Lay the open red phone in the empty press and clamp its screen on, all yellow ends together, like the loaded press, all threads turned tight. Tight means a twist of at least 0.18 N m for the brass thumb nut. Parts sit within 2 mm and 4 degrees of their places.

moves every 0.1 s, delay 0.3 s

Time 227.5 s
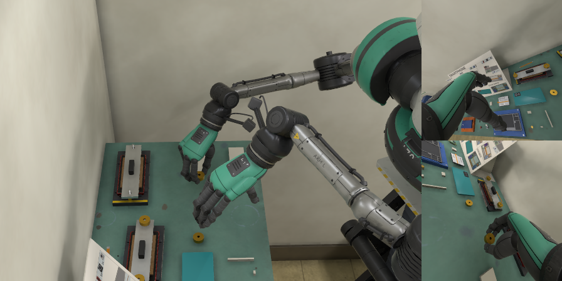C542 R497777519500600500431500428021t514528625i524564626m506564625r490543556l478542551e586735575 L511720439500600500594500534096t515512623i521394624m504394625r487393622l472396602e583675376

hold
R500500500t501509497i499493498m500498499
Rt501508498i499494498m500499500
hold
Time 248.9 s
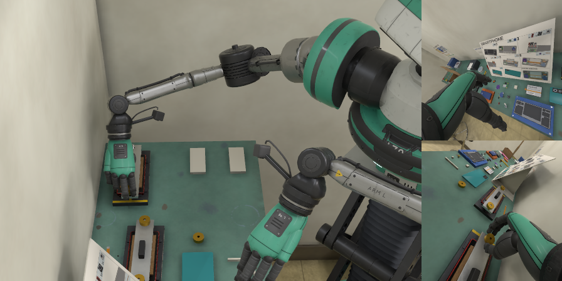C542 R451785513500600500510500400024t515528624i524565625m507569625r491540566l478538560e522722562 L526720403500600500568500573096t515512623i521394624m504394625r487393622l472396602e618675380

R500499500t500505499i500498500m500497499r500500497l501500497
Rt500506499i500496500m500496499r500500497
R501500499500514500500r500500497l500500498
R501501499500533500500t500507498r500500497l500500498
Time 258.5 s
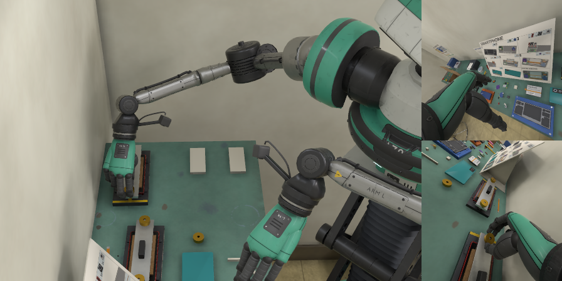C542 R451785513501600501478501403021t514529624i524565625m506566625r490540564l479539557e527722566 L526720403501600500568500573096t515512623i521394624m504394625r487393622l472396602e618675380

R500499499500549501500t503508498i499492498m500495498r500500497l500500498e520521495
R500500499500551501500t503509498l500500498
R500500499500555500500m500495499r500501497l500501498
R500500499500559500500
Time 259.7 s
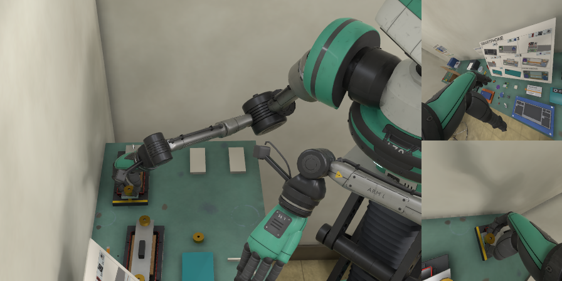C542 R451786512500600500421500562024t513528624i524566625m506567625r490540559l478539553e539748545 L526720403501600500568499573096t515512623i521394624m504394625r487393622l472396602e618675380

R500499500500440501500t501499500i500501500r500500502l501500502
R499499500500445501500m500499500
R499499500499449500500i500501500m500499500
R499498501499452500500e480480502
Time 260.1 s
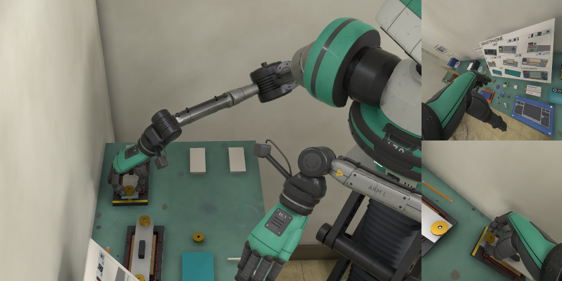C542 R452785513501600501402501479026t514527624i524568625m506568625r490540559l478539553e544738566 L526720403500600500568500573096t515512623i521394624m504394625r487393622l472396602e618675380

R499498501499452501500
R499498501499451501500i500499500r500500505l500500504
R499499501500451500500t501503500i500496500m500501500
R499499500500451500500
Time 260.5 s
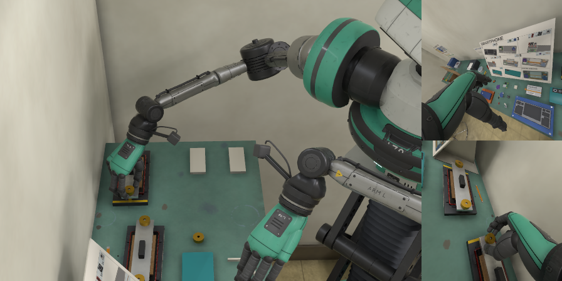C542 R451786513501600501435502424027t514527624i524569625m506568625r490540561l479539555e537724573 L526720403500600500568500573096t515512623i521394624m504394625r487393622l472396602e618675380

R499499500500457500500t500503500i500496500
R499498501500474501500t500501500i499500500m500499500
Rt500506498i499498499m500496499r500501498l500500499
R501500501500499500500t501508498i499496499m500495499r500500497l501500497
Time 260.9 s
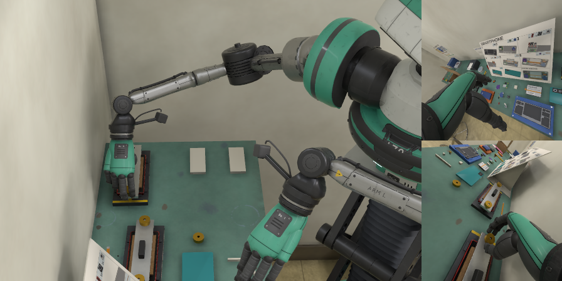C542 R451785513500600500509500400025t516528624i524566625m506569625r490540566l479539559e524722564 L526720403500600500568500573096t515512623i521394624m504394625r487393622l472396602e618675380

Rt500505499i500497499m500497500
Ri500496499r500500497
R500499499500506500500t501505499m500497499r500500497l500500498
R501500499500524500500l500500498
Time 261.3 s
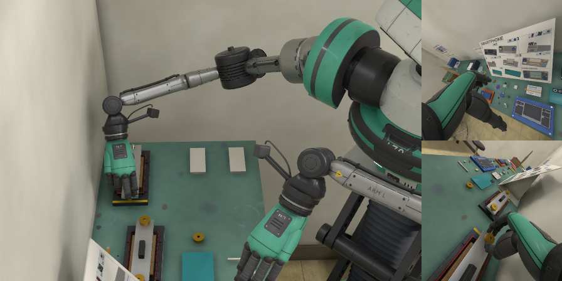C542 R451785513500600500523500403022t515530623i524567625m506567625r491540564l479539557e519721559 L526720403500600500568500573096t515512623i521394624m504394625r487393622l472396602e618675380

R501500499500540500500t501506499i499496499r500500497l500500498
R502500500500548500500t501507499l500501498
R502500499499549500500t502508498i499496499r499500497l500501498
R501500498499549500500t502509498i499495499m500497499r499501498l500501498e531512515
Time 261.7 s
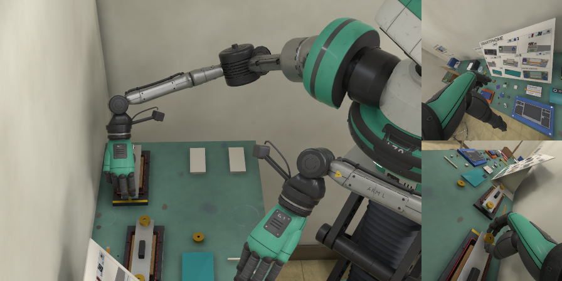C542 R451785513500600500501500400021t515530624i524566625m506566624r491540561l479539555e522721562 L526720403501600500568499573096t515512623i521394624m504394625r487393622l472396602e618675380

R501500498499548500500t503509497m500496499e528520506
R501500499499548500500r500501499l500501499
R501501499499550500500t504509498r500501499l500501499
R500501498500553500500
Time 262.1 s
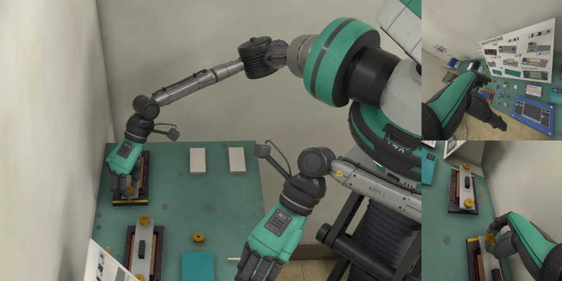C542 R451785513501600501436501423021t514530624i524565625m506566624r490540558l479540552e535723573 L526720403501600500568500573096t515512623i521394624m504394625r487393622l472396602e618675380

R500500498500557500500
R499501499500560500500r500501499
R499501499500562500500t501505499i500497500m500498500
R499501499501562500500t499501500i500499500m500501500r500499500
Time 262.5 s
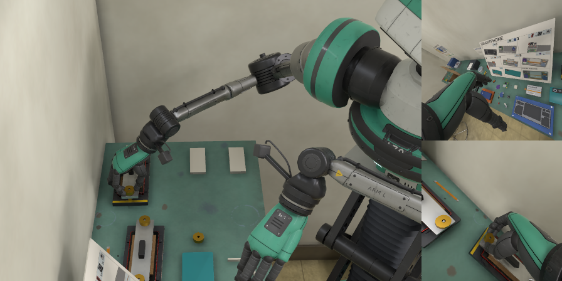C542 R451785513501600500401501487021t515530624i524566625m506566625r490541557l478541551e542733569 L526720403500600500568500573096t515512623i521394624m504394625r487393622l472396602e618675380

R499501499501540500500t499500500i500501500r500499501
R499500499501493500500t500499500i500502500m500502500
R500500500501455500500i500503500m500502500
R502499501501440500500i500502500
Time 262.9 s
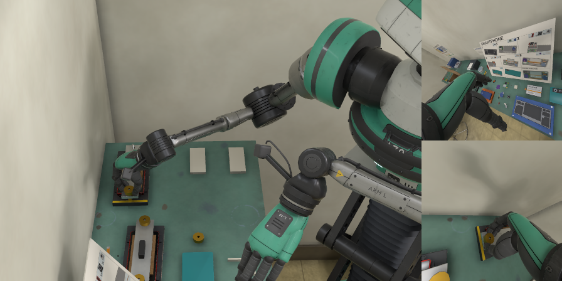C542 R451785512500600499425500566022t514529624i524566625m506566625r490541557l478541551e539746550 L526720403500600500568500573096t515512623i521394624m504394625r487393622l472396602e618675380

R502499501501438500500t500500499
R501499500500439500500m500499500
R500499499500442500500t500498500r500500502l500499501
R499499500499448501500m500499500r500500503l501498502
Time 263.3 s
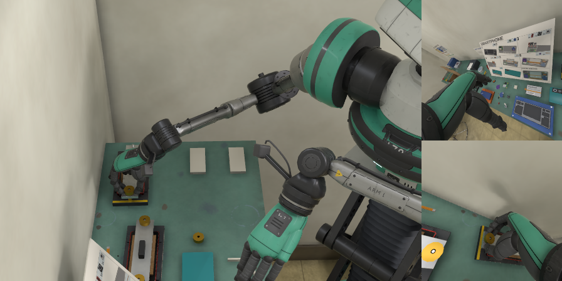C542 R451786513501600500401501512026t514528624i524568625m506568625r490541557l478541551e542742560 L526720403500600500568500573096t515512623i521394624m504394625r487393622l472396602e618675380

R499498500499453501500r500500502
R499498501500454501500r500500502
R499498501500453501500m500501500l500500501
R499499501499453500500t501502500i500497500m500498500r500499506l500500506
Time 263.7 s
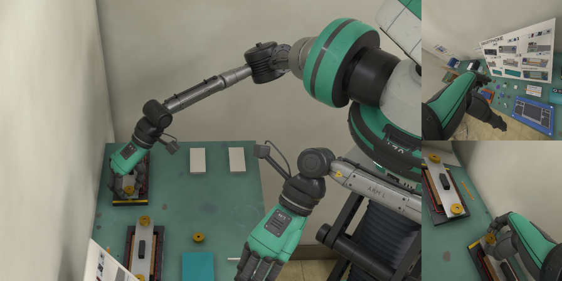C542 R451786513501600501422501437027t514526624i524569625m506568625r490541559l479540553e540727573 L526720403501600500568500573096t515512623i521394624m504394625r487393622l472396602e618675380

R499499500500453500500t501504500i500495500m500501500
R499499500500452500500t501500500i500499500l500500505
R500499501500470500500t501504499i500498499m500498499l500500501
R500499500500506500500t500508498i499497499m500495499r500501498l500500498e506504502
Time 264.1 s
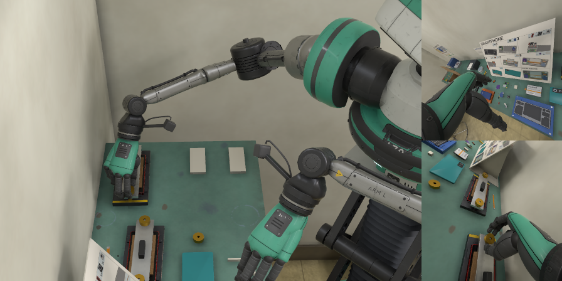C542 R451785513500600500479500402026t515527624i524567625m506567625r490540563l479539557e530722569 L526720403500600500568500573096t515512623i521394624m504394625r487393622l472396602e618675380

R502501500500535500500t500510498r500500497l501500497e528513520
R502500500499548500500r500500497
R501500500499552500500t502510498i500497499m500497499r500500497l501501497e536512522
R501500499500553500500t503510498i500495499m499495499r500500497e534517512
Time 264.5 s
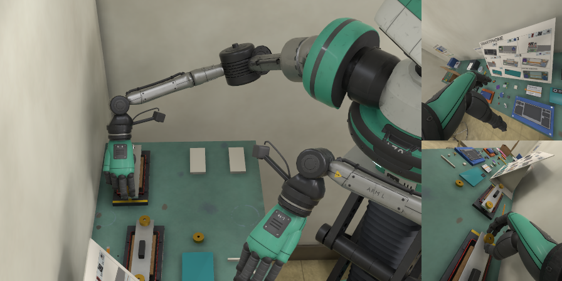C542 R451785513500600501499501400022t515528624i524565625m506565624r490540565l478539558e523721563 L526720403501600500568499573096t515512623i521394624m504394625r487393622l472396602e618675380

R500500499500552500500t504510498r500500497l500500498
R500500499499551501500i499495499r500500497l500500498e523523495
R500500499499553501500
R500500499500557501500m500495498r500501497l500501498
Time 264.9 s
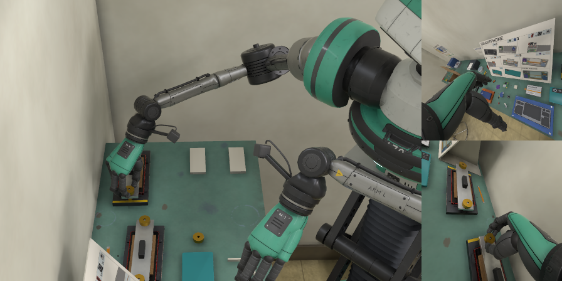C542 R451785513501600501432501427021t514530624i524565625m506566625r490540561l479540555e537727571 L526720403501600500568500573096t515512623i521394624m504394625r487393622l472396602e618675380

R499501499500561500500
R499501499500562500500t502507498i499495499m500496499
R499500499500563501500t500503500i500498500m500499500r500500501
R499500499500557501500t499500500i500501500m500501500r500499501l500499501
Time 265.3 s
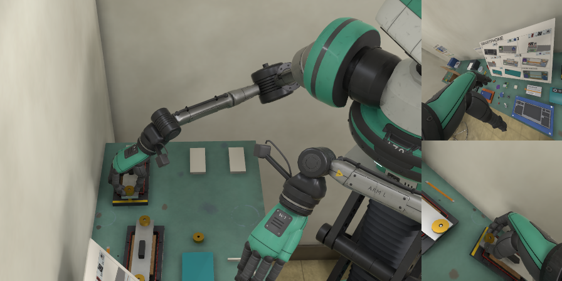C542 R451785513501600500400501497021t515530624i524565625m506565625r491541558l479540552e544738565 L526720403500600500568500573096t515512623i521394624m504394625r487393622l472396602e618675380

R499500499501518500500t500499500i500502500m500502500
R500500500501471500500i500503500m500502500e508491529
R501499502501445501500t500498500m500502500
R502498502500439501500m500501500
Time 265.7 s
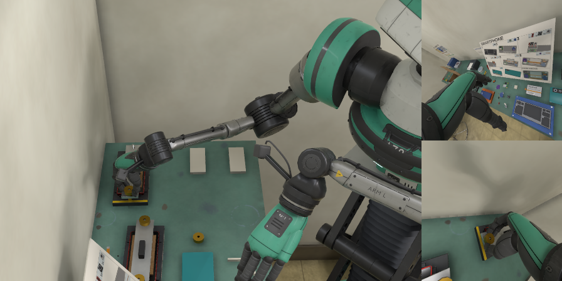C542 R451785512500600499428501569023t515529624i524566625m506567625r491540558l479540552e540749544 L526720403501600500568500573096t515512623i521394624m504394625r487393622l472396602e618675380

R501498501500439501500
R500498499500440501500t500498500r500500502l501500502
R499498499500444501500
R499498500499448501500t500499500
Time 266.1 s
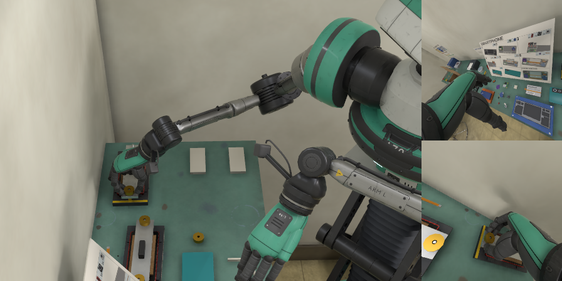C542 R452786513501600501400501501027t515527624i524568626m506568625r491540558l478540553e544743560 L526720403500600500568500573096t515512623i521394624m504394625r487393622l472396602e618675380

R499498501499450500500r500500501l500500501
R499498502499450500500
R498498501499449501500t500502500i500497500m500498500r499500506l500499505
R499498500499450501500t500505500i500495500m500496500
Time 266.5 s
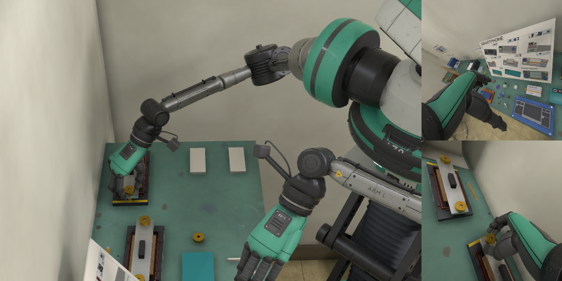C542 R452786513501600501430501429028t515526624i524568626m506568625r491540560l479540555e540728572 L526720403500600500568500573096t515512623i521394624m504394625r487393622l472396602e618675380

R499498500500451500500
R499498501500460500500t500502500i500499500m501500500
R499498501500478500500t500505498i499498499m500499499r500501499l500501499
Rt500509497i499496498m500497498r500500497l501500497
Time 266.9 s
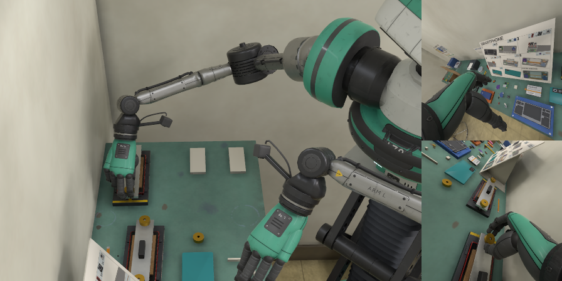C542 R451786513500600500486500401024t515527624i524566626m506567625r490540565l479539559e527723566 L526720403500600500568500573096t515512623i521394624m504394625r487393622l472396602e618675380

Rt499508498
Rt499506498m500497499r500500497l501500497
R500499500500509500500r500500497
R500500499500528500500l501500497
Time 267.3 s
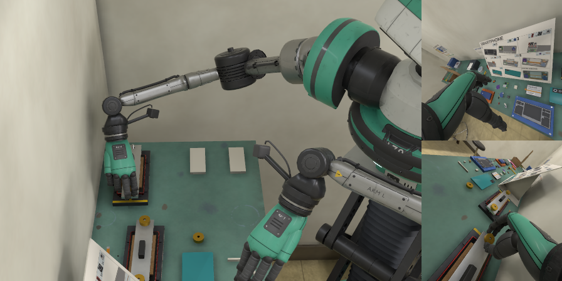C542 R451785513500600500523500403021t516529624i524565625m506566625r490540565l479539559e519722558 L526720403501600500568500573096t515512623i521394624m504394625r487393622l472396602e618675380

R501500499500543500500t499506499r500500497l500500498e532505530
R501499500499550501500
R501499500499552501500t501507499r500501497l500501498e536510522
R500500499499551500500t502506499i499498500m500496499e532515512
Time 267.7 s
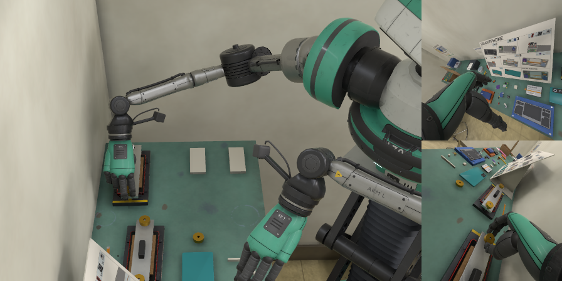C542 R451786513501600501506501400021t515529624i524564625m506566624r490540561l479539555e523722562 L526720403501600500568499573096t515512623i521394624m504394625r487393622l472396602e618675380

R500500499499549500500t503507499i499496500m500495499l500501498
R500500499499549500500t503509497m500494498r500501499e520522496
R500500500499551500500i499495499r500501499l500501499
R499500500500555500500
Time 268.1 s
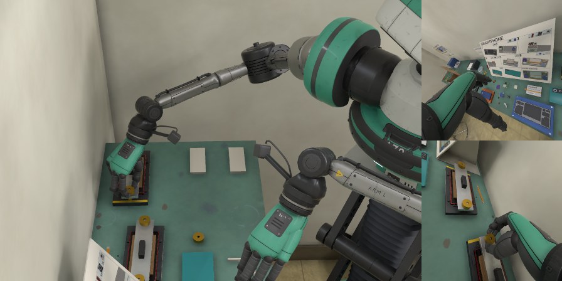C542 R451785513500600500431500428021t513530624i524564625m506566625r490540558l479540553e537726572 L526720403500600500568500573096t515512623i521394624m504394625r487393622l472396602e618675380

R499501501500558499500t503509498r500501499l500501499
R499500501500561500500t503507499i499497499
R499500502500562500500t502503500i500499500m500497500
R499500502501559499500t502500500i500501500m501500500r500499501l500499501
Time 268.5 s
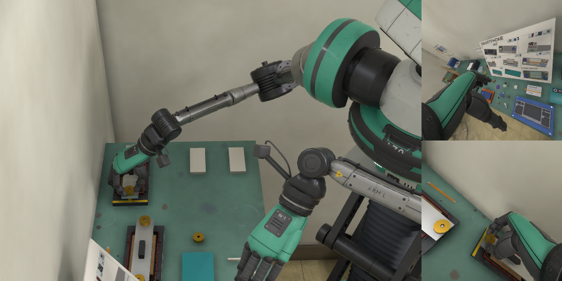C542 R451785512500600500400500495020t513530623i524563625m507567625r490541557l478541551e544737566 L526720403501600500568500573096t515512623i521394624m504394625r487393622l472396602e618675380

R500500502501522499500t501500499i499501500m500502500
R500500501501475500500t500499500i499502500m500503500e508490526
R502500503501446500500t500498500i500502500
R502499502501438501500i500502500m500501500
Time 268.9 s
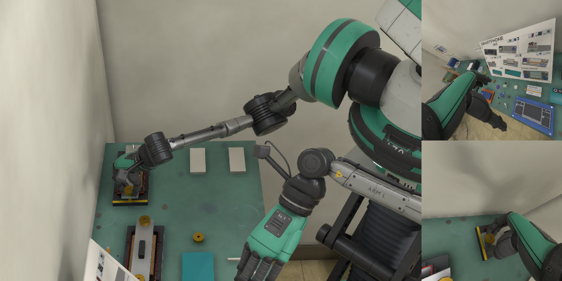C542 R451785511500600499428501570022t513529624i524564626m507568626r490541557l478541551e539748545 L526720403501600500568500573096t515512623i521394624m504394625r487393622l472396602e618675380

R501499501500438501500m500499500
R500498500500439501500
R500498500500443501500
R499498500499449501500i500498500
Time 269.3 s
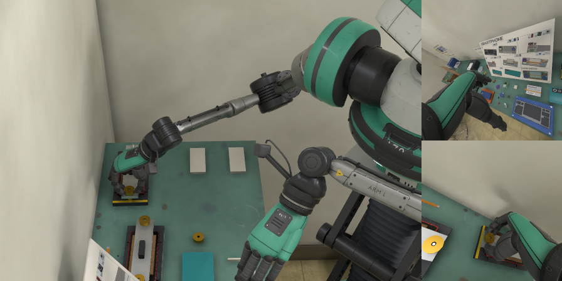C542 R451786513501600501400501504027t513527624i524568626m507570625r490541557l478541552e544742560 L526720403500600500568500573096t515512623i521394624m504394625r487393622l472396602e618675380

R499497500499452501500e479477505
R499497501499451501500
R499498501499451500500t501499501i500498500m499499500r500500502l501500502
R498498500499451500500t502501501m499497500r500499509l501499508
